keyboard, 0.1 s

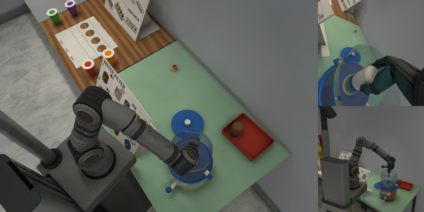R 55 948 332, 0 100 0, 45 0 89, 43, tips 13 12 104, 18 67 105, 5 67 105. Base. Camera 1199, -6 87 49, 100 7 0

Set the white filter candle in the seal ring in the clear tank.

> e9 x15
